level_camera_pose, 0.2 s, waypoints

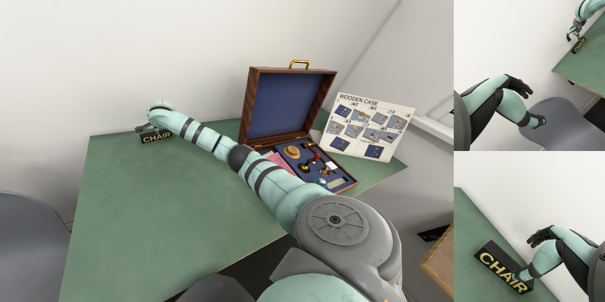R -243 433 531, -15 96 25, -50 -29 81, 60, tips 12 2 105, 18 76 106, 4 75 106. L -449 244 7, -9 96 25, 32 26 -91, 49, tips 12 -8 105, 18 -70 105, 3 -70 105. Base. Head -41 35. Camera 505, 12 71 70, 99 -16 0
R439608383485596525450471581060t500500500i500500500m500500500 L388561252491596525532526409049t500500500i500500500m500500500 B500500500 E500500

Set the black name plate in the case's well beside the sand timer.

R440612382485596524450472582049t501509500i500496500m500495500 L388561252491597524533526409049t500501500 E501500
